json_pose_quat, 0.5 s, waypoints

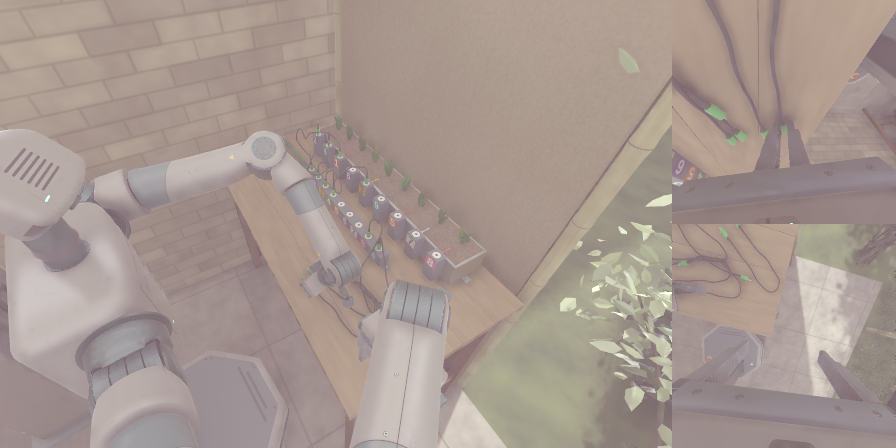R 407 -446 260, 0 0 -100, 0 -100 0, 128. L 478 -31 19, -10 57 -82, -99 -17 0, 12. Base. Camera 219 -554 885, 40 56 -73, 81 -59 -1
{"right": {"position": [0.407, -0.446, 0.260], "rotation": [0.001, -1.000, 0.000, 0.001], "gripper": 0.128}, "left": {"position": [0.478, -0.031, 0.019], "rotation": [0.194, -0.728, 0.615, 0.232], "gripper": 0.012}, "base": [0.000, 0.000, 0.000]}

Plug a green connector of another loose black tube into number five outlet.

{"right": {"position": [0.406, -0.445, 0.260]}, "left": {"position": [0.481, -0.033, 0.101], "rotation": [0.195, -0.756, 0.598, 0.182], "gripper": 0.000}, "base": [0.000, 0.000, -0.001]}
